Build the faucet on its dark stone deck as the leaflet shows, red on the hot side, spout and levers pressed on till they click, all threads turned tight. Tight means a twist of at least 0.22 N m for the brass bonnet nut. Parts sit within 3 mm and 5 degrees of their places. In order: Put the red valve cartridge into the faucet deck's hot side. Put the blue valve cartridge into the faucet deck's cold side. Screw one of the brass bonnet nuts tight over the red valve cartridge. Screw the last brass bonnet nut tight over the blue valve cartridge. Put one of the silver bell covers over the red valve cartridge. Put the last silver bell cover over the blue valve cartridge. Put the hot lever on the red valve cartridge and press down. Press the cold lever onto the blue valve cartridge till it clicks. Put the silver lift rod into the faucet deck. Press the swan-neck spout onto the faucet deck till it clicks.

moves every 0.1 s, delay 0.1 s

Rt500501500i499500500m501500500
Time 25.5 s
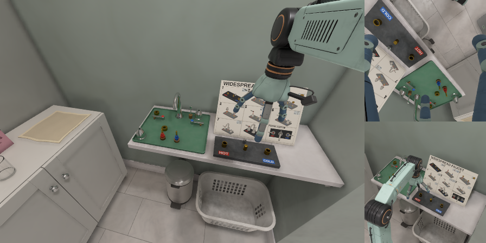C539 R564574344500600500401500485142t500418647i571541647m429541647e553511257

R500498500t500512500i490494500m510494500
R500495500
R500495500t500511500i491495500m509495500
Rt500507499i491495499m509495499
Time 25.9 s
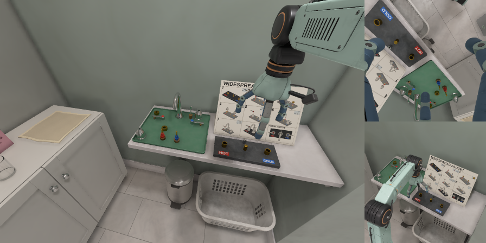C539 R563573344500600500401500485126t500429647i562535647m438535647e553511257

Rt500506500i491495500m509495500
Rt500505500i491495500m509495500
Rt500506500i490494500m510494500
Rt500507500i490494500m510494500
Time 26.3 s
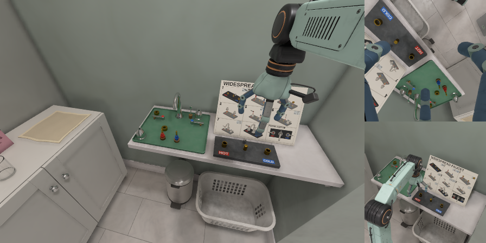C539 R563572344500600500401500485107t500436647i552530647m448530647e553511257

Rt500508500i490494500m510494500
Rt500508500i490494500m510494500 B502503498
Rt500508500i490494500m510494500 B504506496
Rt500508500i490494500m510494500 B507510494
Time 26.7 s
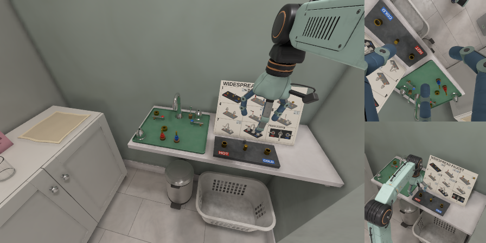C539 R563572344500600500401500485082t500445647i540523647m460523647e553512257

Rt500508500i489494500m511494500 B509513492
Rt500511500i489494500m511494500 B512517490
Rt500512500i489494500m511494500 B514520488
Rt500512500i491495500m509495500 B516523486
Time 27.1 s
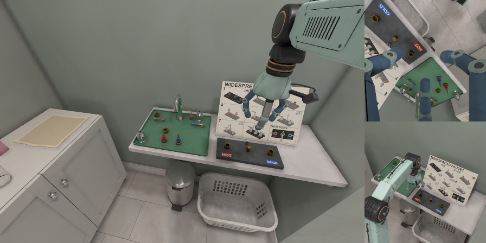C539 R563572344500600500401500485057t500457647i528516647m472516647e554512257

Rt500512500i495497500m505497500 B518525485
Rt500513500i496498500m504498500 B520528483
Rt500503499i495497498m505497498 B522530481
Rt500515494i479488489m521488489 B523532480
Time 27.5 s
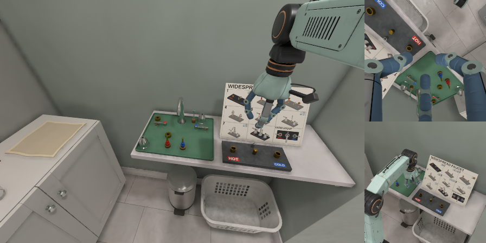C539 R563572344500600500401500485036t500472647i521512647m479512647e555512256

Rt500504499i496497498m504497498 B524534480
Rt500518494i482490490m518490490 B525536478
Rt500495503i511506505m489506505 B527537477
Rt500496503 B527538477
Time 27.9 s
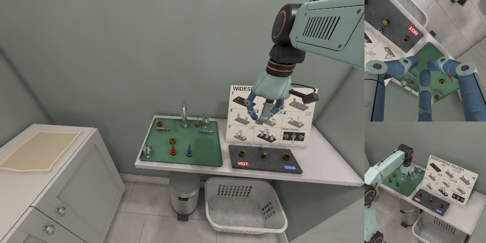C539 R563572344500600500401500485006t500483643i507504640m493504640e555512256

Rt500492504 B527538477
B527537477
B527537477
B527537477
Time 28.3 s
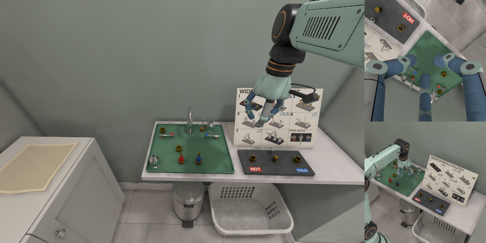C539 R564572344500600500401500485030t500476647i520511646m481511646e556511256

B526536478
B525535479
B524534479
B523533480
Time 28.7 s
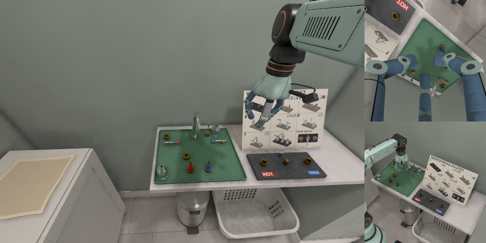C539 R564572344500600500401500485030t500476647i520511646m480511646e555511256

B522530482
B520528483
B518525484
B516523486
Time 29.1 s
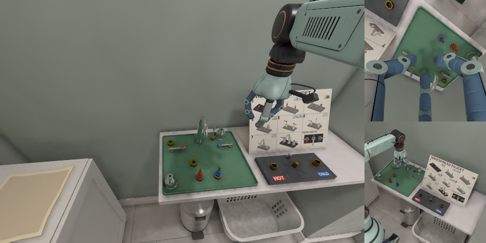C539 R564572344500600500401500485030t500476647i520511646m480511646e555511256

B514520488
B511516490
B509513492
R502500499 B507510494
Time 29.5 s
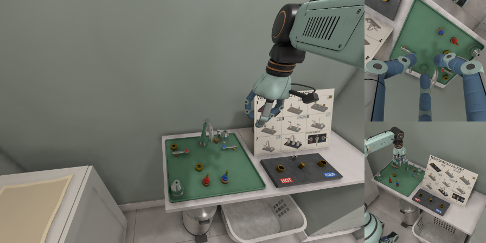C539 R564572344500600500401500485030t500476647i520511646m480511646e555511257

B504506496
hold
hold
hold
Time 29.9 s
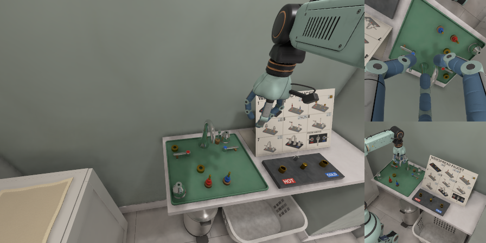C539 R564572344500600500401500485030t500476647i520511646m480511646e554511257

hold
hold
R492500497500501500500
R483501493500503500500
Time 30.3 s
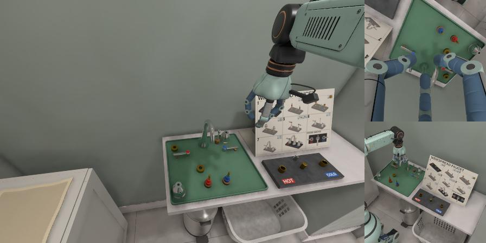C539 R563572344500600500401500485030t500476647i520511646m480511646e553511257

R473511490500505500500
R467524488500506500500
R464531488500506500500
R463533487500507501500
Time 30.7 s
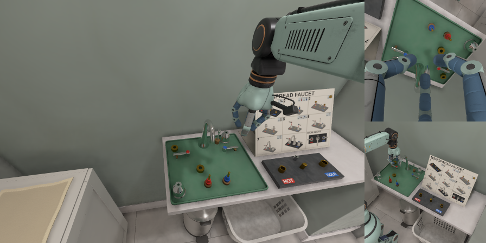C539 R551580339501600500400501492030t500476647i520511646m480511646e553511253

R464535487500507501500
R466538488500506501500
R472541490500505501500
R478545492500504500500
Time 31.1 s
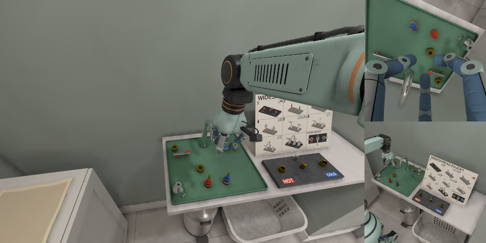C539 R535596334500600500400500502030t500476647i520511646m480511646e552510251

R485548495500503500500
R490548497500503501500
R494539498
R498529499
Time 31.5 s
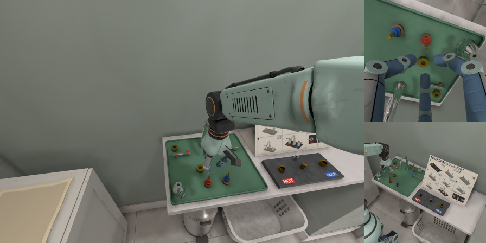C539 R529616332500600500400500507030t500476647i520511646m480511646e551512257

R500515499
R500505500
R500500500
hold
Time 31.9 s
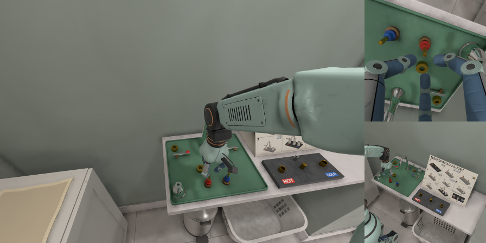C539 R529622331500600500400500507030t500476647i520511646m480511646e550513261

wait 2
R501511499
R501522498
R501529499
R501531499
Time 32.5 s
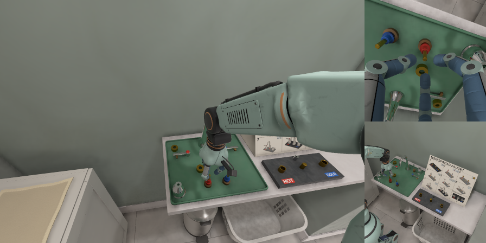C539 R529627331500600500400500507030t500476647i520511646m480511646e549513263

R501527499
R500520500
R500510500
hold
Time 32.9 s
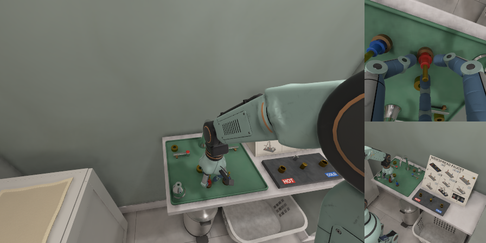C539 R529638331500600500400500507030t500476647i520511646m480511646e547516270

hold
R500500500
Rt500505500i496498501m504498501
hold
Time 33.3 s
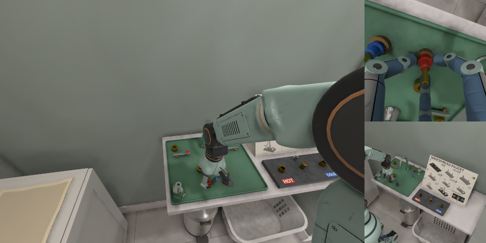C539 R530639331500600500400500507030t500476647i520511646m480511646e547516270

Rt500505500i496498500m504498500
Rt500505500i495497500m505497500
Rt500505500i495497500m505497500
Rt500505500i495497500m505497500
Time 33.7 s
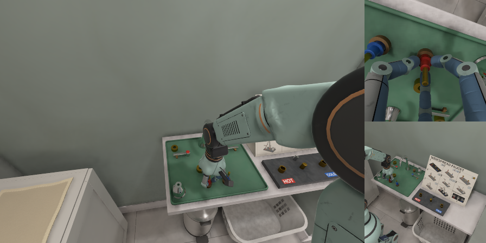C539 R529639331500600500400500507019t500483647i515509647m485509647e547516270

Rt500505500i495497500m505497500
Rt500503500m506497500
Rt500505497i493496496m507496496
Rt500513492i482490488m518490488
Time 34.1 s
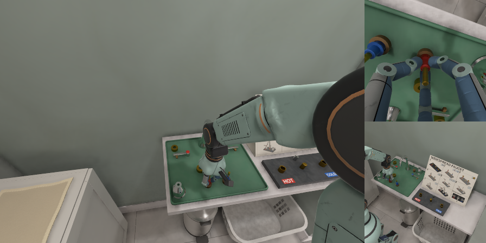C539 R529639331500600500400500507012t500486648i512507648m488507648e547516270

Rt500521487i473484479m526485479
Rt500523486i471484477m528484477
R500498500t500522487i472484478
R500491500m527485479
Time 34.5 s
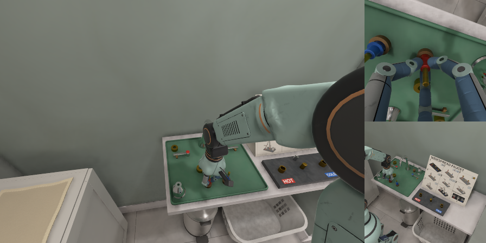C539 R530639331500600500400500507008t500488646i511506646m490506646e547516270

R501482500
R505474500
R511469502
R522466504500501500500
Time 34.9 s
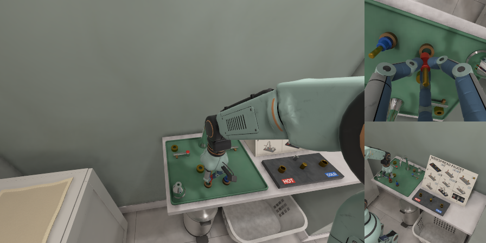C539 R531630331500600500400500507008t500488646i511506647m490506646e549514265

R532466505500502500500
R540469506500503500500
R545476507
R549484508499502499500
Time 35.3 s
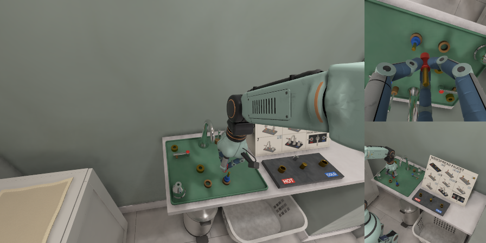C539 R546616333499600501401499510008t500488646i511506647m490506646e552511257

R552491508499503499500
R552497508500503499500
R553500509500502499500
R553503509500502499500
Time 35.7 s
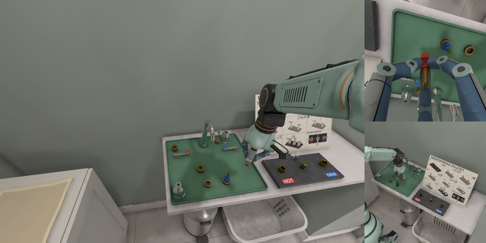C539 R568612337499600500401499514008t500488646i511506647m490506646e554512259

R553504509500503499500
R553505508500503499500
R552506508500503499500
R551509508
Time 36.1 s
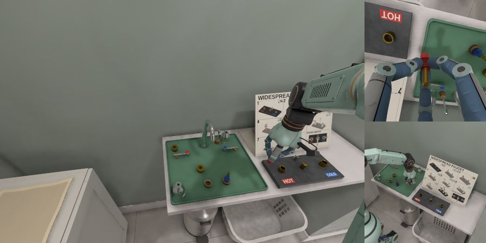C539 R591614340499600500402499518008t500488646i511506647m490506646e559514267

R547512508500502499500
R534515506
R521516504
R510510502
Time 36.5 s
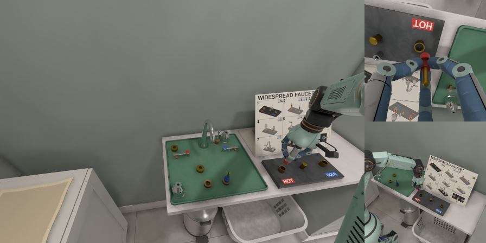C539 R609619343499600499402499520008t500488646i511506647m490506646e567519275

hold
hold
R499500500
R500501500
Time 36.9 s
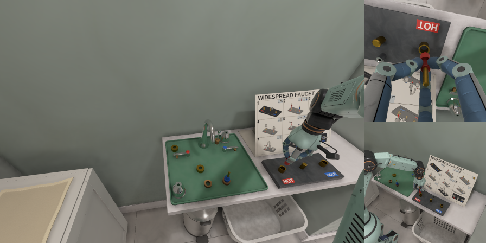C539 R611621343500600500402500520008t500488646i511506647m490506646e569520277

R500506501
R500512502
R500515502
R500515501
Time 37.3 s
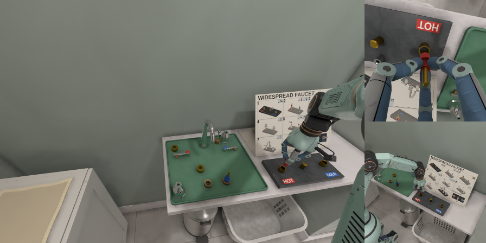C539 R611624344500600500402500520008t500488646i511506647m490506646e569521278

R500511500
R500507500
R500506500
R500506500
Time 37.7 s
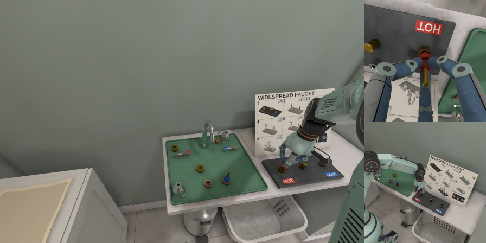C539 R611629344500600500402500520008t500488646i511506647m490506646e570522280

R500507500
R500509500
R500512500
R501515500500500500500
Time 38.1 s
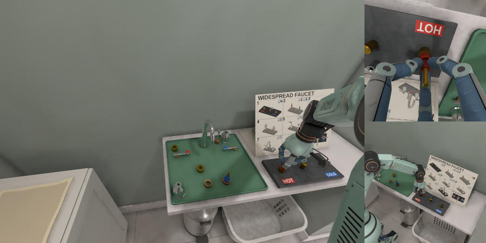C539 R611631344500600500402500520008t500488646i511506646m490506646e571523281

R501515500
R500516500
R500517500
R500517499
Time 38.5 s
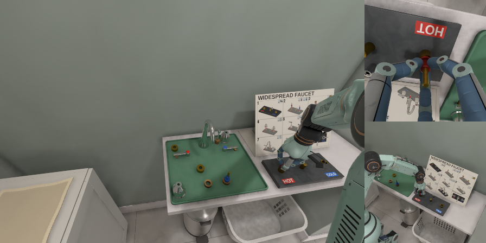C539 R611635344500600500402500520008t500488646i511506646m490506646e572524283

R500515499
hold
hold
R500507499t500511494i485492491m515492491
R500501499t500499500i499500500m501500500
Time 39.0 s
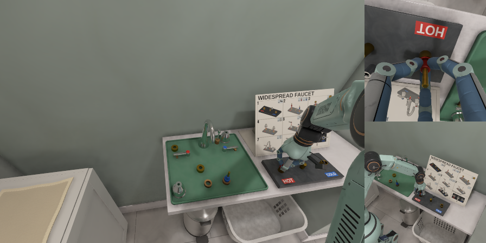C539 R611635344500600501402500520008t500488646i511506645m490506646e572524283

R500500500t500498500i502501500m499501500
Rt500496500i503501500m497502500
R500499499t500491500i507504500m492505500
R500495499t500490500i508505500m490505500
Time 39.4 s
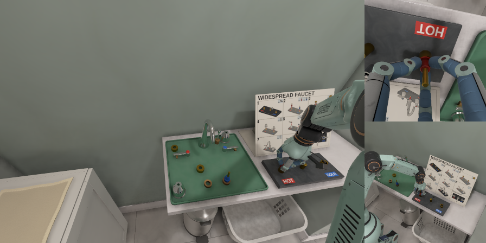C539 R611635344500600500402500520015t500484646i514507646m487507646e572524283

R500483500t500493500m492504500
R499471500i503502500m496502500
R497467499t500500501
R494471499500501500500m500500501
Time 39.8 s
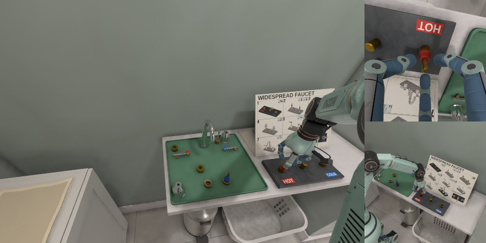C539 R610626344500600500402500520032t500476646i520512646m479512646e570522280

R481479497i500500501
R467486495500502500500
R455493493500503500500m501500500
R448497492499503500500
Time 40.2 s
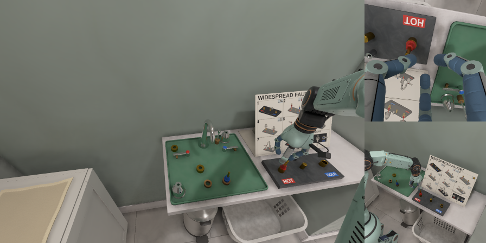C539 R600618342501600501403500523032t500476647i521512647m479512647e564518273

R446499491499503501500
R446500491500504501500
R445500491500504501500
R446501491500503501500
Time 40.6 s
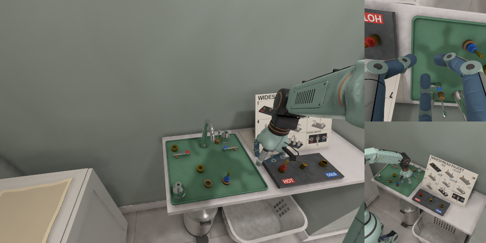C539 R576617338501600500404501528031t500476647i521512647m480512647e557514265

R447503492500503501500
R450506492500503501500
R463511494
R477513497
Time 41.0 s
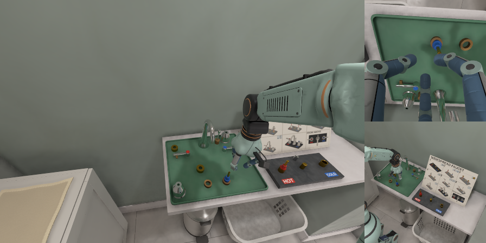C539 R554619335501600500405501532031t500476647i521512647m480512647e553512259

R490509499
R497504500
R500501500
hold
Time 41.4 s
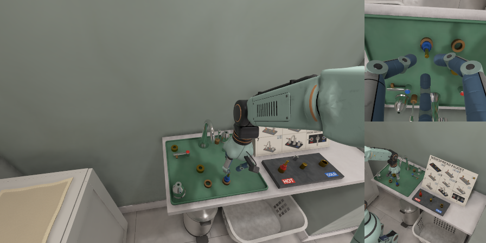C539 R550622334500600500405500532031t500476647i521512647m480512647e552512261

R500502500
R499510499
R498520499
R499528499
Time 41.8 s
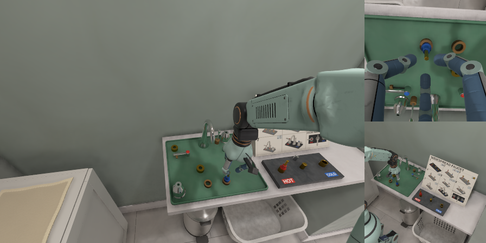C539 R550625334500600500405500532031t500476647i521512647m480512647e552513262

R499530499
R499526499
R500519500500501500500
R500510500
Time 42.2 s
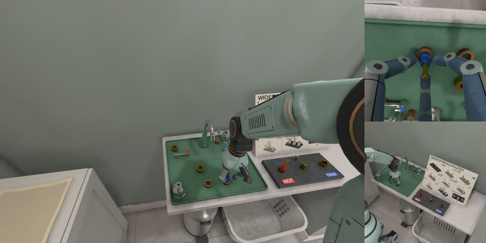C539 R549637334500600500405500532031t500476647i520512647m480512647e552515269

R500503500500500500500
hold
hold
Rt500506500i495497500m505497500
hold
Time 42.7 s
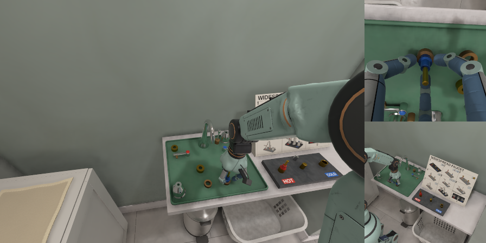C539 R549639334500600500405500532031t500476647i520512647m480512647e552516270

Rt500506500i495497500m505497500
Rt500506500i494497500m505497500
Rt500506500i495497500m505497500
Rt500506500i495497500m505497500
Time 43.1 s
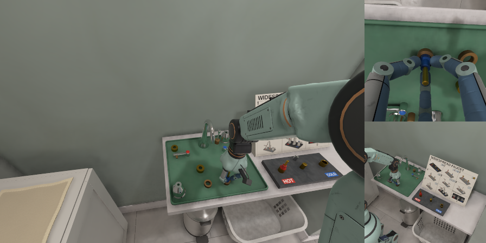C539 R549639334500600500405500532017t500484647i514508647m486509647e552516270

Rt500506499i494497499m505497499
Rt500505498i493496497m506496497
Rt500513492i483490488m517490489
Rt500521487i474484480m526485480
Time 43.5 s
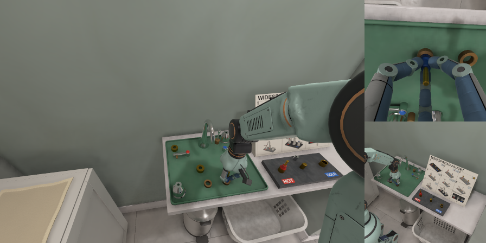C539 R549639334500600500405500532011t500488647i512507648m488507647e552516270

R500495500t500523485i471483477m529483477
R500485500t500522486i472484478m528484478
R504478500
R511476501
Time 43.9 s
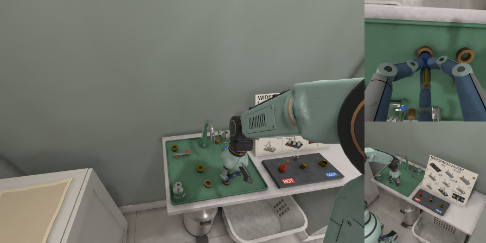C539 R550634334500600500405500532008t500489646i511506647m489507646e552515268

R522476504t500521487
R536476506500501500500
R546477507
R550480508
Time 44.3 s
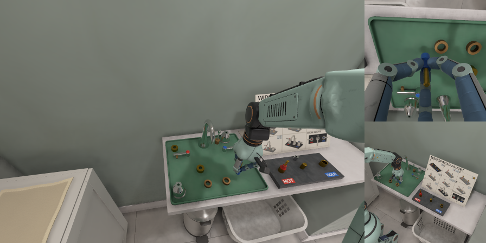C539 R562624335500600500406499533008t500489646i511506647m489507646e553513263

R552482508
R553482508500501499500
R553484509
R553486509500501499500
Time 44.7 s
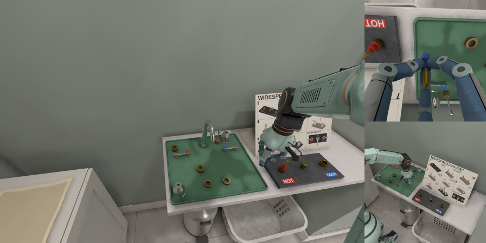C539 R584615339499600500406499534008t500489646i511506647m489507646e557514265

R554489509
R554493508500501499500
R555496509
R555498509500501499500
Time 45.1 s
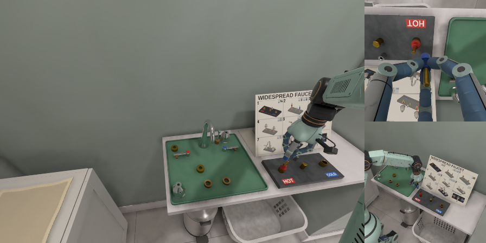C539 R608611343499600500406499535008t500489646i511506647m489507646e565517272

R554502509
R554505509500501499500
R554507509
R555509509
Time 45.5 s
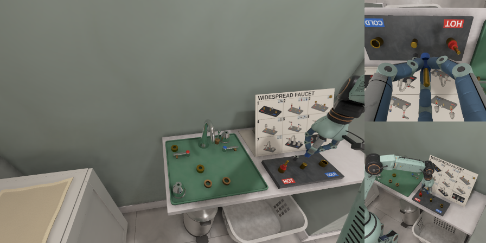C539 R632612347500600500407500536008t500489646i511506647m489507646e577524281

R554511508500501499500
R551513508
R542516507
R528518504
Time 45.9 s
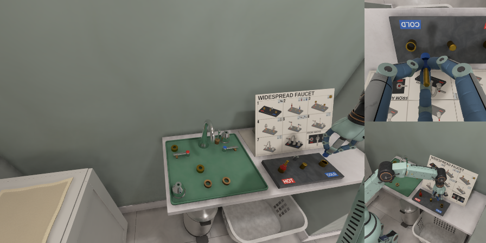C539 R655617350500600499407500537008t500489646i511506647m489507646e593536289

R515515502
R506507501
hold
hold
